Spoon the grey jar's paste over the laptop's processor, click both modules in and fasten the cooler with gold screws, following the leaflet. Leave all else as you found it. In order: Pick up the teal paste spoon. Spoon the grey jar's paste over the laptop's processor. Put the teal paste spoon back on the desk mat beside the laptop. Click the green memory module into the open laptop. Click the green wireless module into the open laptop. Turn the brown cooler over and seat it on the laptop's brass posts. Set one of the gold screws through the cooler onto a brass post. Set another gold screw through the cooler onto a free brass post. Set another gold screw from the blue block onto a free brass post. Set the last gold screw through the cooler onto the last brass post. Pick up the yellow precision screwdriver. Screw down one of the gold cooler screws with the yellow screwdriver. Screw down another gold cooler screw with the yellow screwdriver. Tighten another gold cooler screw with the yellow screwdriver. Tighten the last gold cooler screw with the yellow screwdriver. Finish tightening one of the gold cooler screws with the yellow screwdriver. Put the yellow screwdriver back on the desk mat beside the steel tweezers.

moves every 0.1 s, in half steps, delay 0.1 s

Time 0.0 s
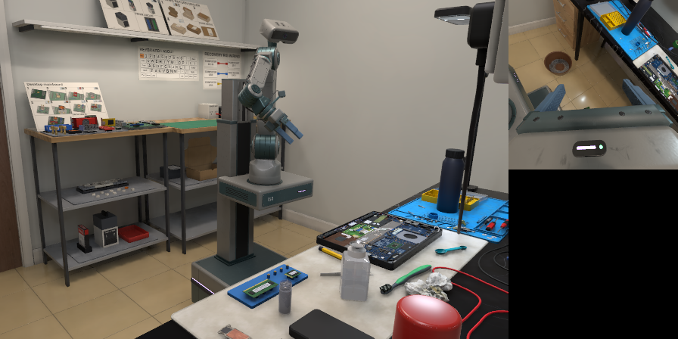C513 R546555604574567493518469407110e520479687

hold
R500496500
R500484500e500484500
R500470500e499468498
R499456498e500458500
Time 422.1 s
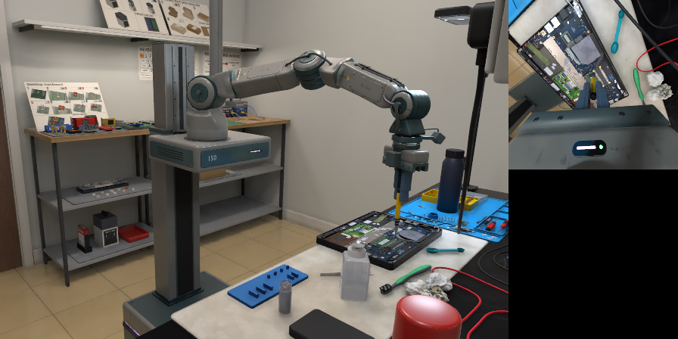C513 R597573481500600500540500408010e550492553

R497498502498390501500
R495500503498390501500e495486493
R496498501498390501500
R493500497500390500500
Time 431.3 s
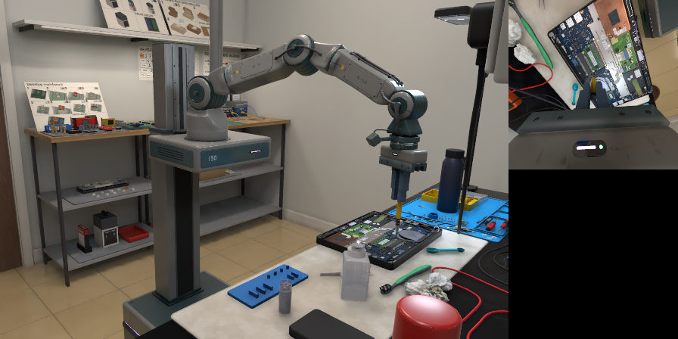C513 R596573480500600500453500588010e541483542

R502500496500390500500e490502485
R502500496500390500500
R504500499498390501500
R503500501497398499500
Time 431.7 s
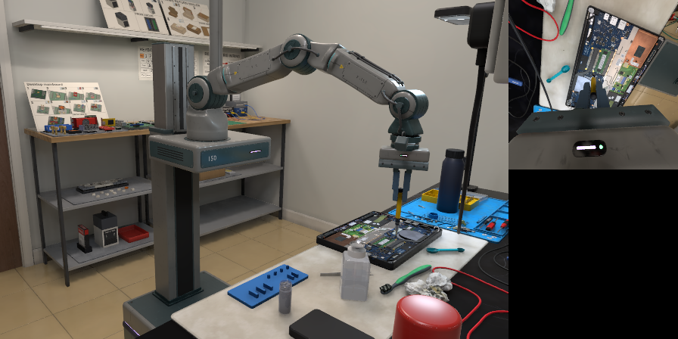C513 R596573480500600500407500536010e539483539

R503500501500436500500
R500500500500476500500
R501500502
hold
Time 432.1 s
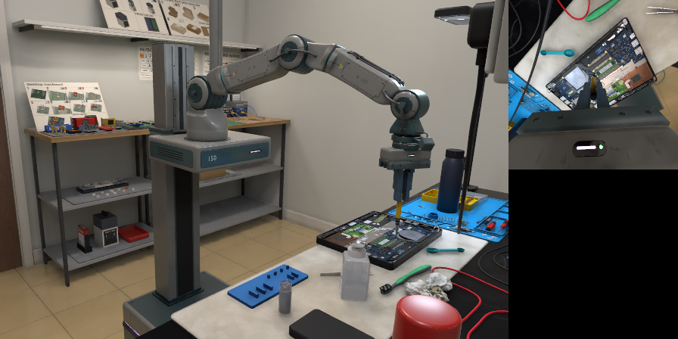C513 R597573480500600500402500478010e537483537

R500498500500500500500
hold
R499502498
R497506499
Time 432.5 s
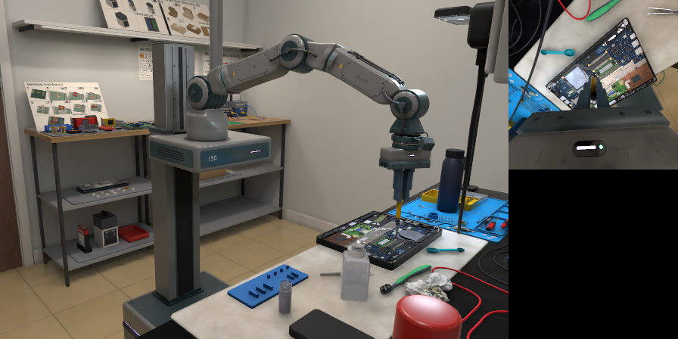C513 R597573480500600500402500478010e537483537

R498508501
R500508500
R500506500
hold
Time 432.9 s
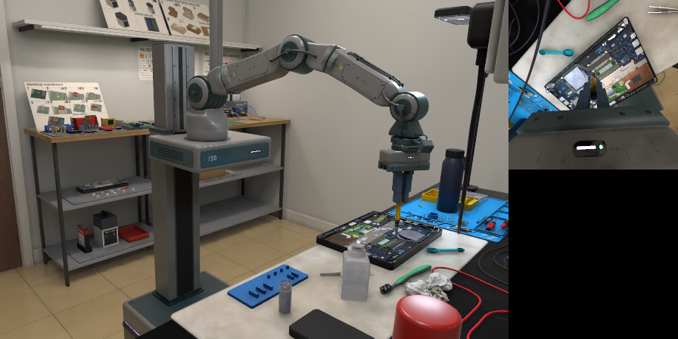C513 R597574480500600500402500478010e537483537

hold
R499504498500544500500
R496504498502588499500
R496504501502610499500
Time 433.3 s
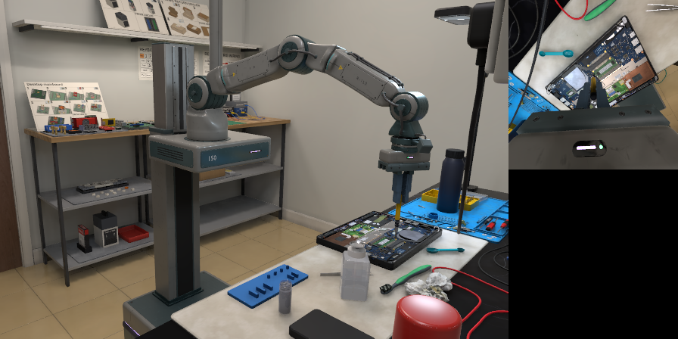C513 R596574480500600500401500489010e537484537

R496504501502612499500e518502522
R498504501503610501500
R499504503501610502500
R496504505500610500500
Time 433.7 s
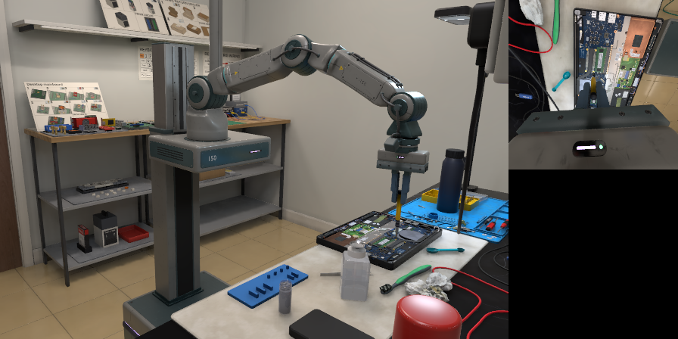C513 R596574480500600500423500564010e540484540

R495504503502610499500
R496504505502610499500
R499504503503610501500
R501504504503610501500
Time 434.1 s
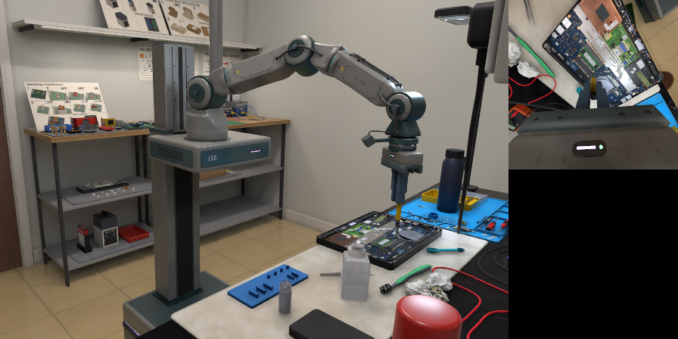C513 R595574480501600500492500600010e542483544

R502504503503610501500e515516519
R501506504502610499500
R502506503502610499500
R502506503502610499500
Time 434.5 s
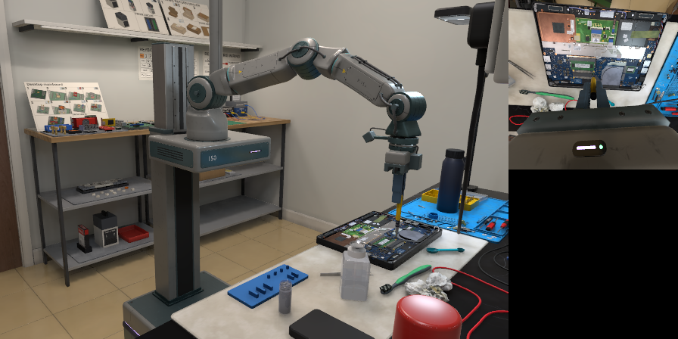C513 R595574481500600500567500575010e545485548

R504506502503610501500
R506506501503610501500e513524515
R504506502502610499500
R504506499502610499500
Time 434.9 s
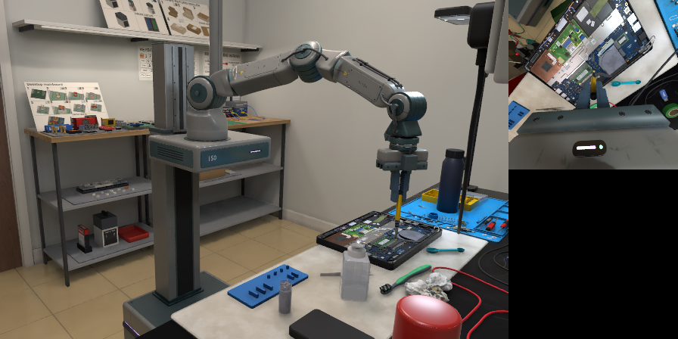C513 R596574482500600500600500504010e548488550

R503506498502610499500
R505506497503610501500
R503506498502612499500
R502506496502612499500
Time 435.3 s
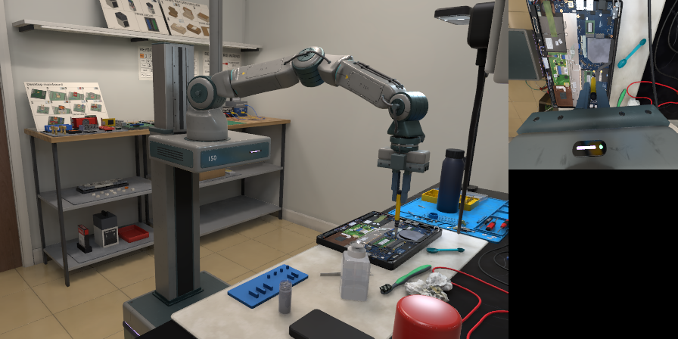C513 R597574482500600500572500431010e549491552

R501506494502610499500e508522504
R501506494502610499500
R501506497500602500500
R502504499500566500500
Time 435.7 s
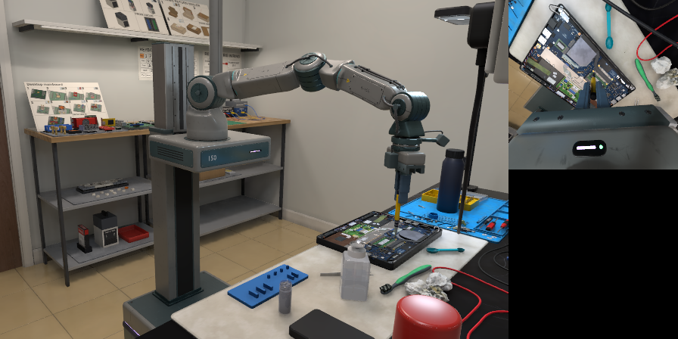C513 R597574481500600500499500400010e551495553

R502500499
R502496499
R500494500
hold
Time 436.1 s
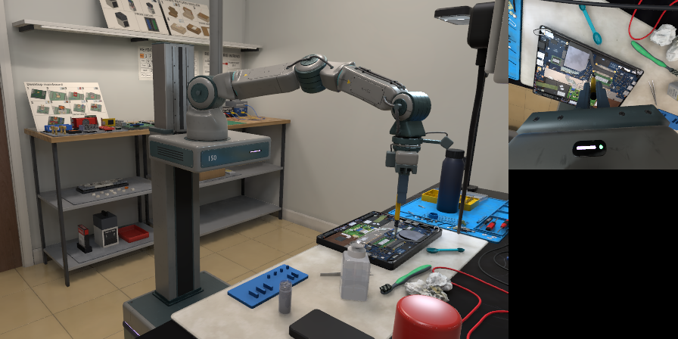C513 R598574481500600500470499404010e551496553

R499496498
hold
R500498500
hold
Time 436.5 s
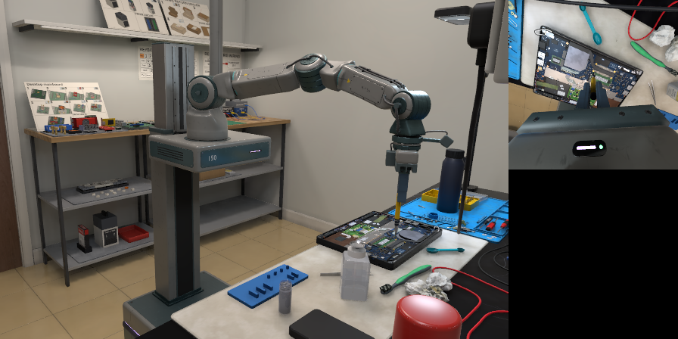C513 R597573480500600500471500404010e551495553

hold
R500498500500456500500
R498496501500412500500
R499496503498392501500e498490497
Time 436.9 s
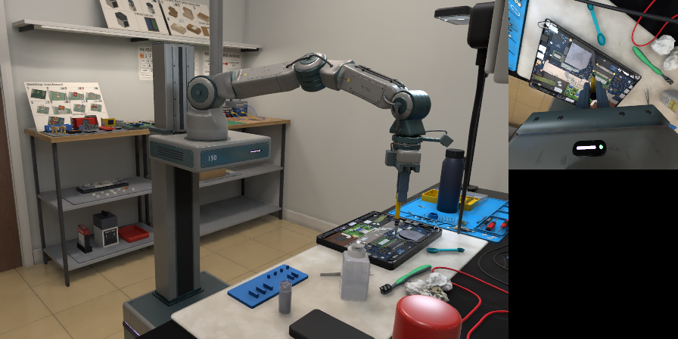C513 R598573481500600500492500400010e551494553

R501496504498390501500
R502498503498390501500
R499496498500390500500
R499496498498390501500e496492491
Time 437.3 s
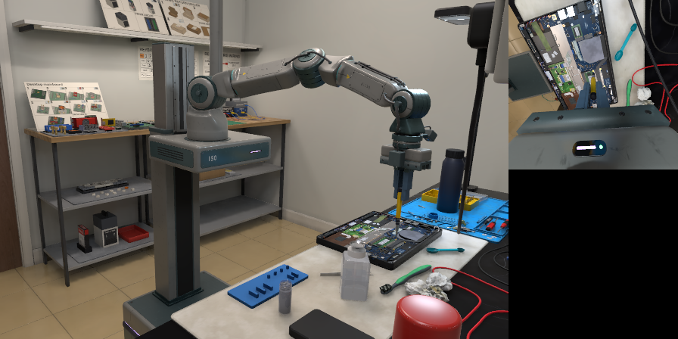C513 R598572481500600500566500425010e549492552

R499498498498390501500
R500498500498390501500
R499498496498390501500
R501498494498390501500
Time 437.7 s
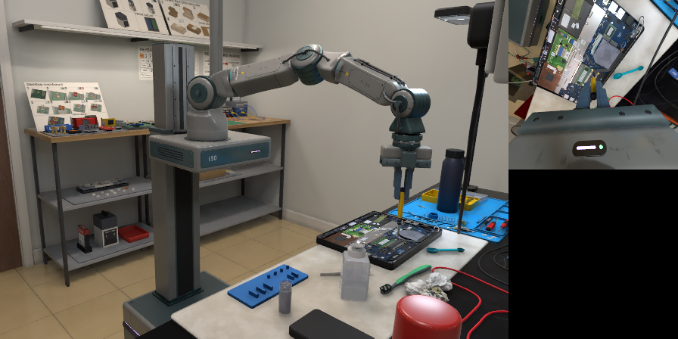C513 R597572481500600500600500495010e548489550

R501500494498390501500
R500498493498390501500e491498484
R499498491498390501500
R502500492498390501500
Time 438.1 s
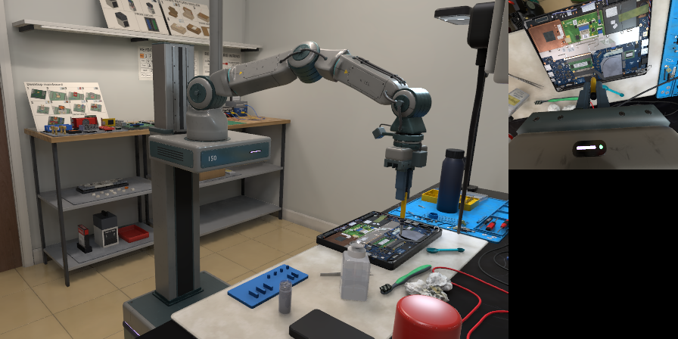C513 R597572479500600500573500569010e546488547

R504500492498390501500
R504500492498390501500
R504500492498390501500e493508486
R504500492498392501500
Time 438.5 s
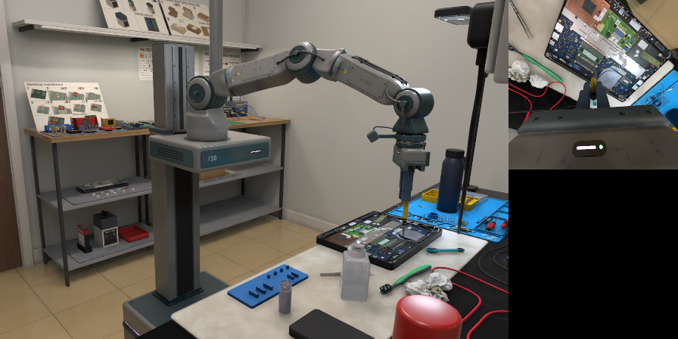C513 R598572478500600500501500600010e543488542

R504500492498392501500
R505502494498390501500
R505502494498390501500
R507502495498390501500
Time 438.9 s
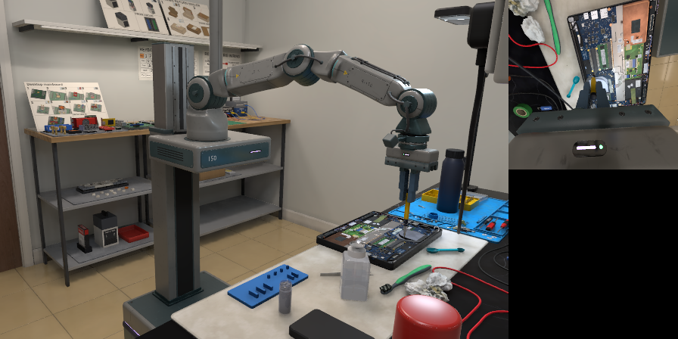C513 R599572476500600500429500570010e541490539

R505502497498390501500
R505502497500390500500
R506502498500398500500
R502502499499434498500
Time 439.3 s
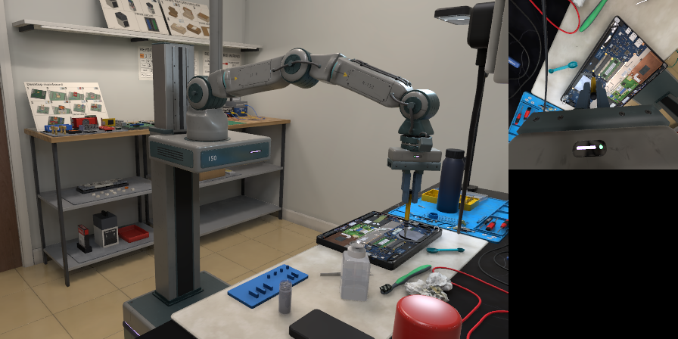C513 R601573475500600500400500497010e539493535

hold
R500498500500496500500
hold
R500500500
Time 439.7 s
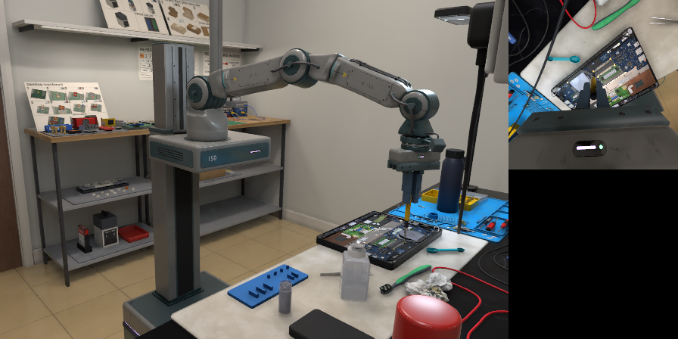C513 R601573475500600500403500478010e539493535

R498500501
R499504503
R499508503
R500510500e506506508
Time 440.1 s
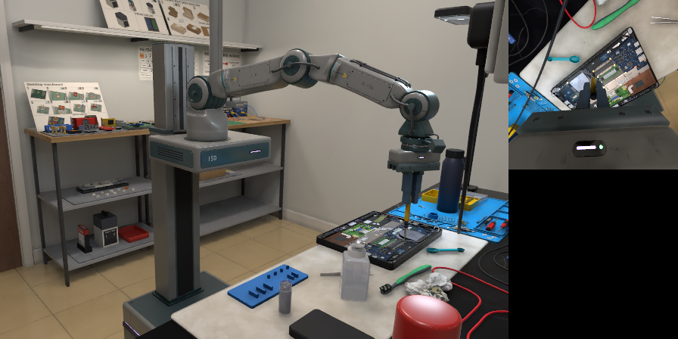C513 R601573475500600500402500478010e539493535

R500508500e506506505
hold
hold
hold
hold
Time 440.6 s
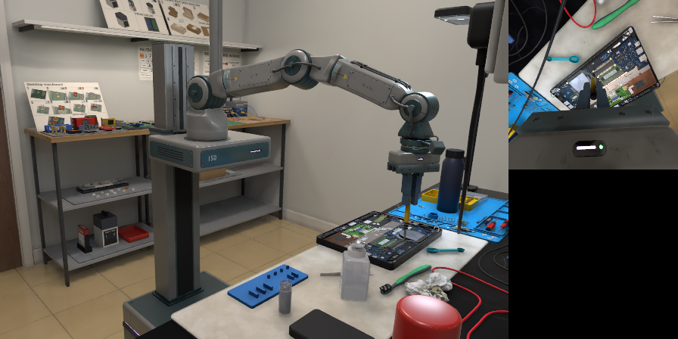C513 R601574476500600500402500478010e540494535

R500508500
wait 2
R498508501500544500500
R494508499502590499500
R496508501502610499500
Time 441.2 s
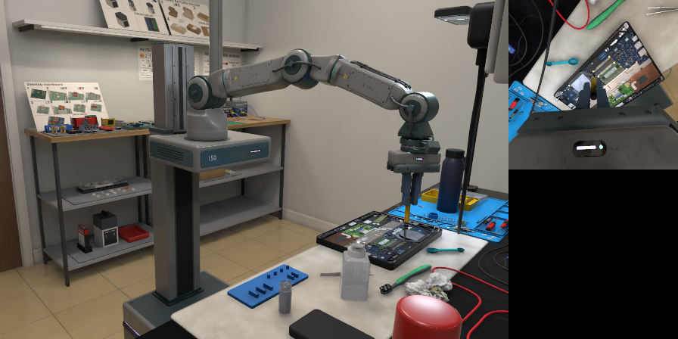C513 R601574476500600499400500498010e540493536

R496508501503610501500
R496508501503610501500
R494508502502612499500
R496508505500612500500
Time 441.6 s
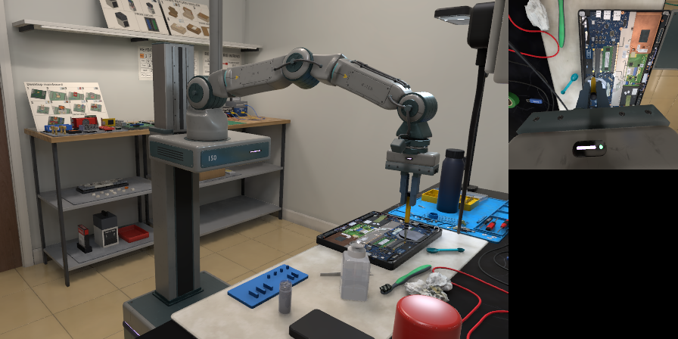C513 R600574476501600500429500571010e541493537

R498508504501612502500e515508519
R498508504503610501500
R498508504503610501500
R499508506503610501500
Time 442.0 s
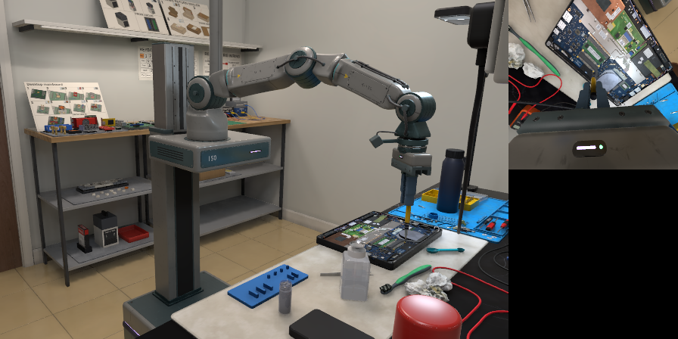C513 R599574477501600499502501600010e543492541

R499508506503612501500
R501508504503612501500
R501508504503610501500
R502508503503610501500
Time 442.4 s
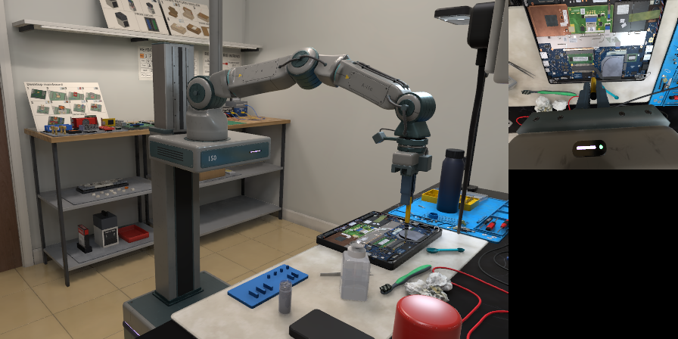C513 R600574478500600499574500567010e545492543

R502508503503610501500e511520512
R504508502503610501500
R502508503502610499500
R503508501502610499500
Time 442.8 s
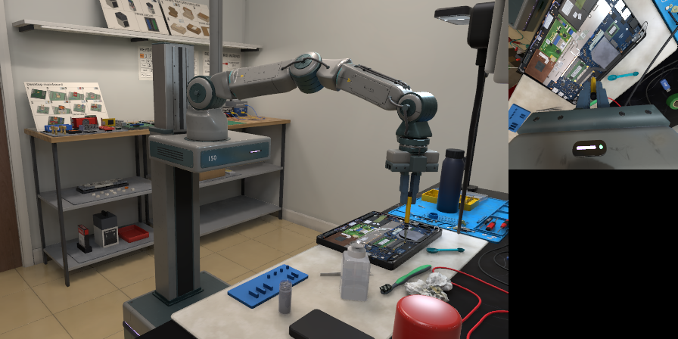C513 R601574478500600499600500504010e547495545

R503508498504610499500
R502508496504610499500
R502508499502610499500
R501508497502612499500
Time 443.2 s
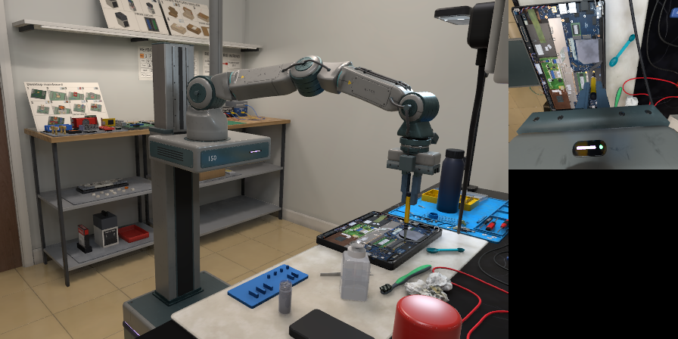C513 R601574477500600500565500424010e547498545

R502510496503612501500
R501510494503610501500e501524497
R499508496503602501500e502522503
R499504498500566500500e505510504
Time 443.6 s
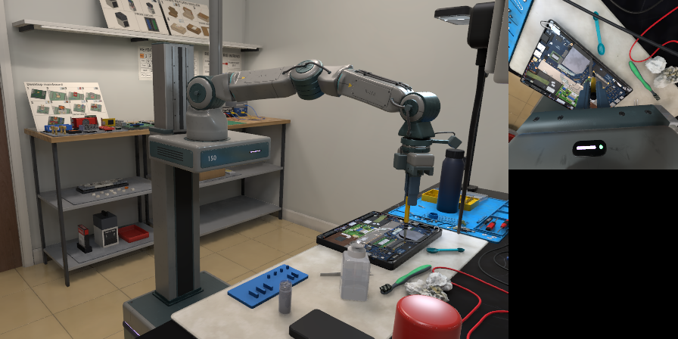C513 R602574477500600500490500401010e547500545

R498502501
R498496501
R500494500501492502500
R500494500500456500500
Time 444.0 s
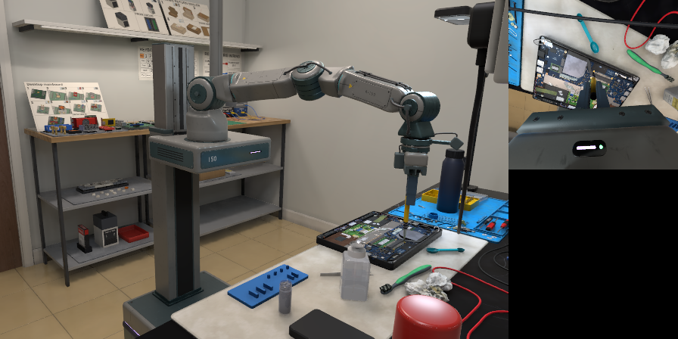C513 R602574477500600499471499404010e548501546

R498496501500414500500
R499496506498394501500
R499498503498390501500
R499500506498390501500
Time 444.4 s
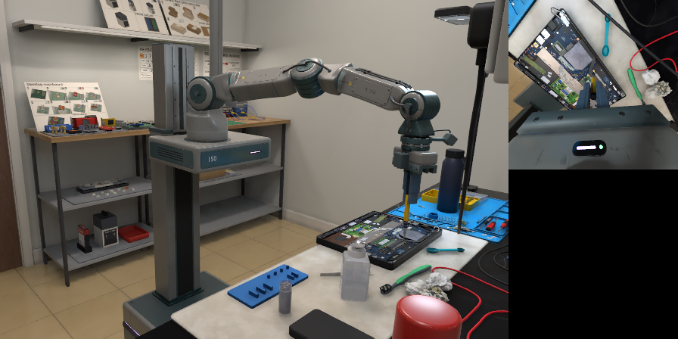C513 R602573477500600500531500405010e547499545

R495500503498390501500
R496500505498390501500e501486502
R497498502498390501500
R496500501498390501500
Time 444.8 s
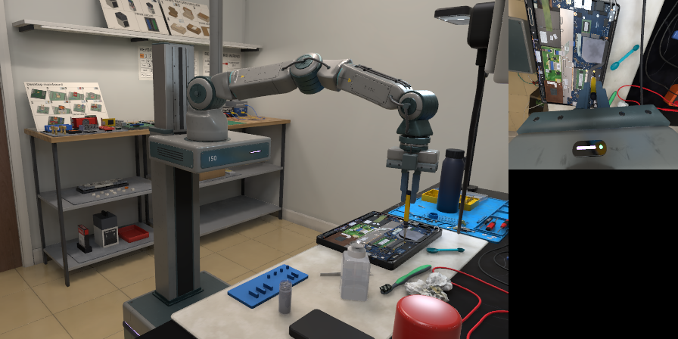C513 R601573478500600500590500456010e547496546

R494500499498390501500
R496500498499390503500e495496496
R494498499498390501500
R494500499498390501500
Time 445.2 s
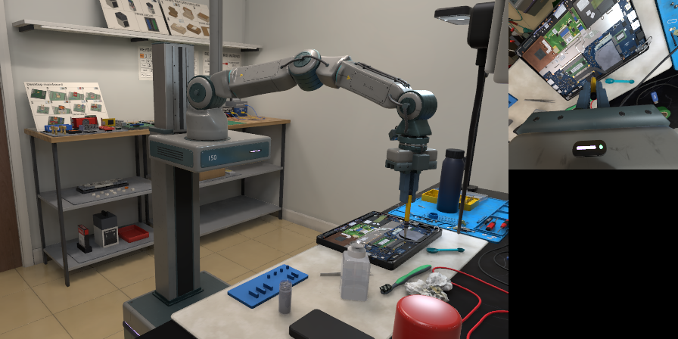C513 R600573478500600500594501535010e546493545

R495498496498390501500
R497498495498390501500
R499500496498390501500
R499500496498390501500e492504488
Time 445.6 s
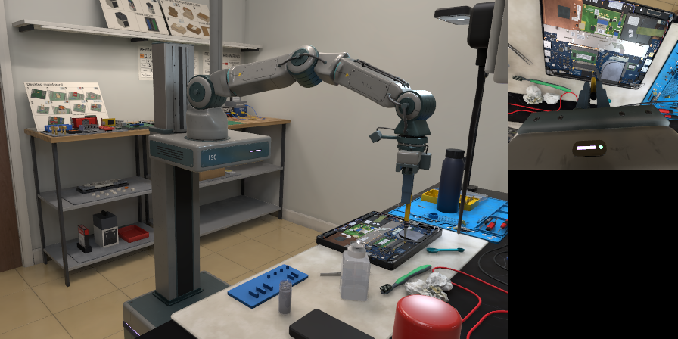C513 R599573477500600500540500592010e544491543

R501498494498390501500
R499498496498392501500
R502498496498392501500
R502500496498390501500
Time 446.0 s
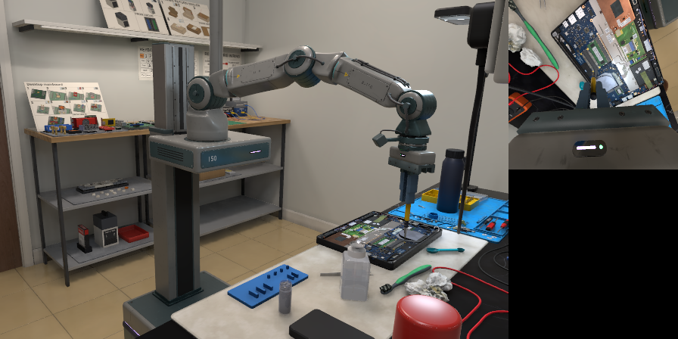C513 R599573476500600500462500593010e542491540

R502502496498390501500
R503500498498390501500
R506498498498390501500e497508492
R507500500498390501500
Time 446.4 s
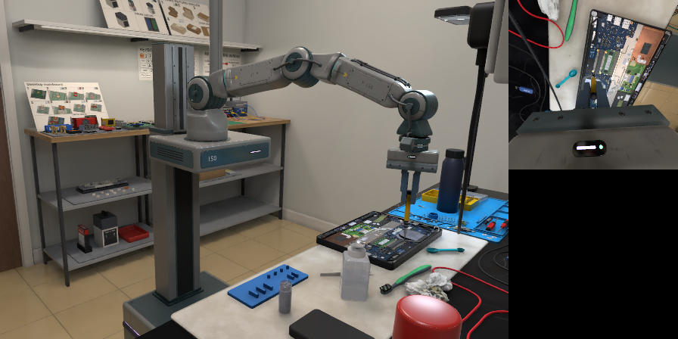C513 R600573476500600500407500537010e540492537

R504500499500398500500
R502500499500434500500
hold
hold
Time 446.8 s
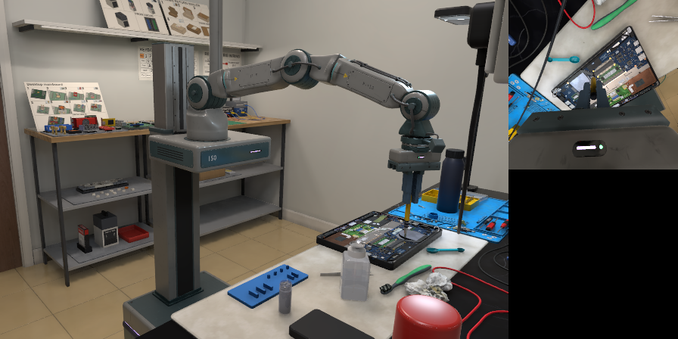C513 R601573475500600500402500478010e539493535

R498498501500500500500
hold
hold
R500504500
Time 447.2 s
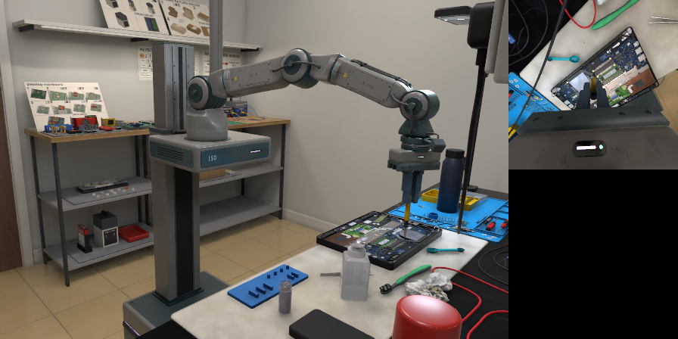C513 R601573476500600500402500478010e539493535

R500508500
R500508500
R500506500
R500504500
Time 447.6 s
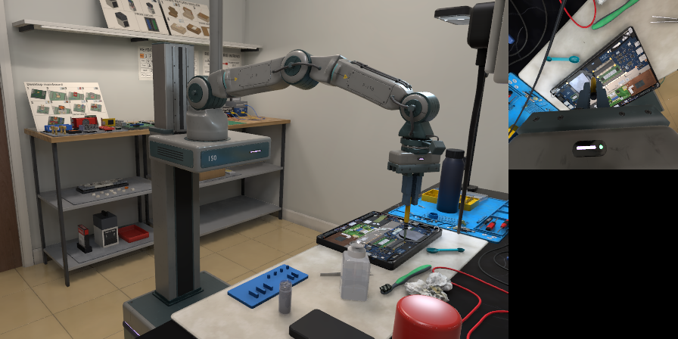C513 R601574476500600500402500478010e540494535

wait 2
R496486498
R489466495
R472446490
R457442486
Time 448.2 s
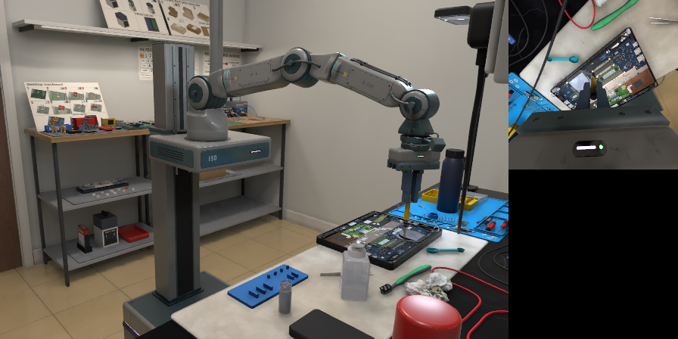C513 R600571475500600500402500478010e539491535

R455448485
R465458488
R481476494
R493492497
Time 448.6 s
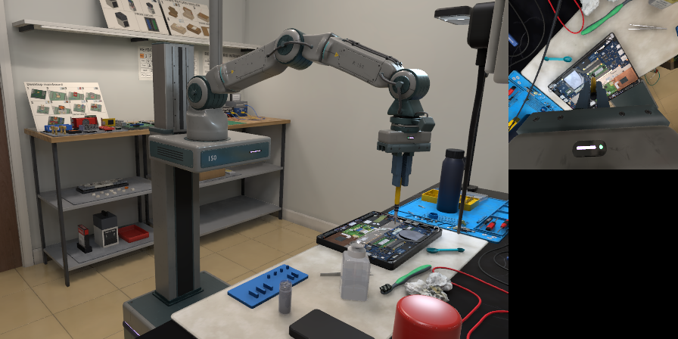C513 R592561472500600500402500478010e534479535

hold
hold
hold
R499500496
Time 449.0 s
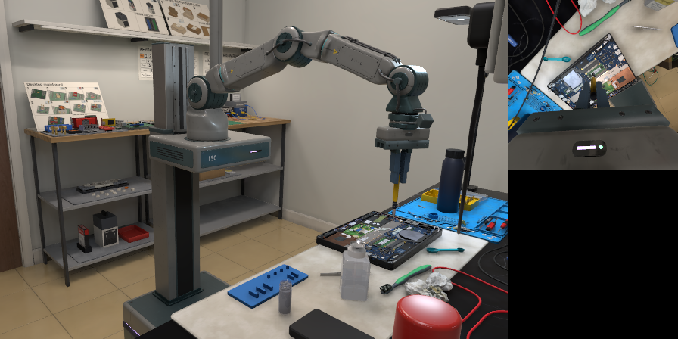C513 R591560472500600500402500478010e534478535

R492506488496500498500
R484512477492500498500
R476514468486500497500
R469516455483500497500
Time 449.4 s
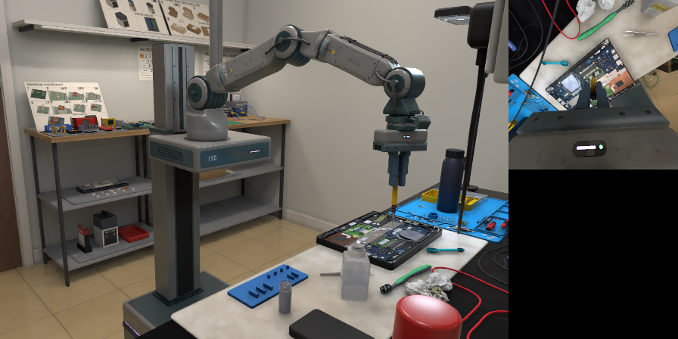C513 R589561469501600496402500478010e533477535

R460518450479500495500
R454516447477498494500
R449512450474496494500
R446508453473494492500e472460498
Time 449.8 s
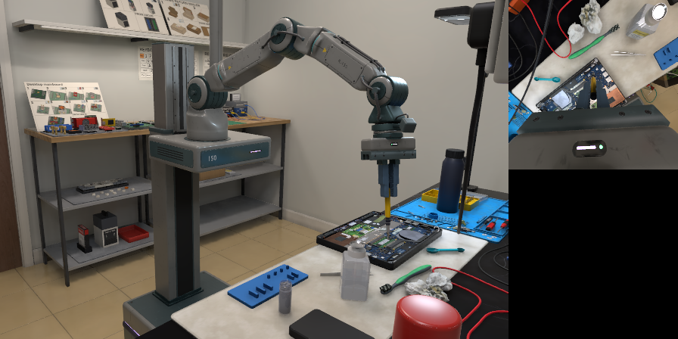C513 R581565459504598483403500477010e530473535

R446504457471492493500e464456498
R445498465470488492500e462452502
R445494477469486490500e463450506
R448490487469486490500e462452509
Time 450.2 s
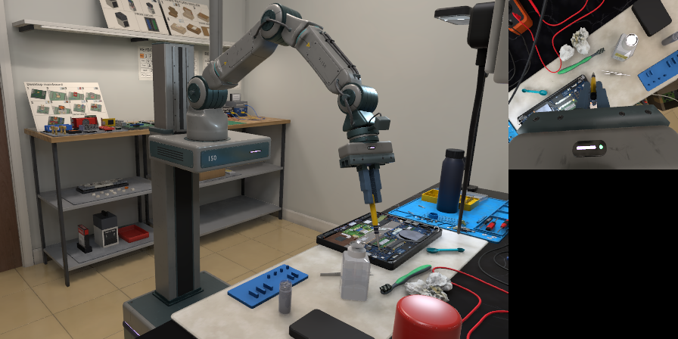C513 R568566450513591461405500470010e523464535

R453488498469484490500e466454511
R458486509470482489500
R461484522472482488500
R466484528475482488500e497472531
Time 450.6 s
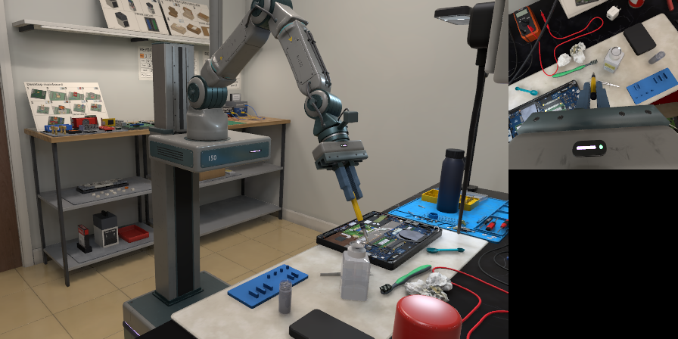C513 R559563450525579445409500458010e516454537

R471484535478482489500e507478534
R474484537482482488500e511484534
R479484541483484490500
R481486540486486490500
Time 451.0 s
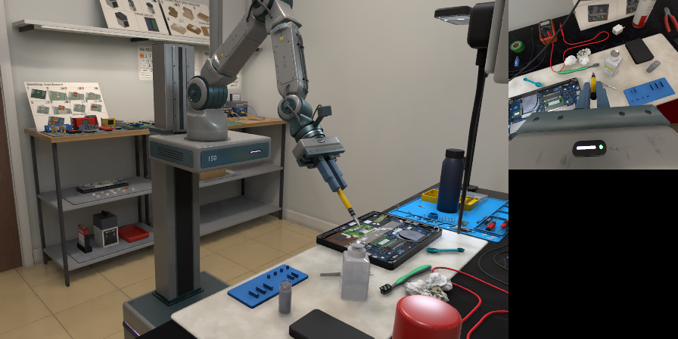C513 R552560458540567438415500447010e517449544

R483486539487488492500e506490520
R485486535490490492500e505492518
R490488531491492494500e503494515
R493492522495494496500e501496509
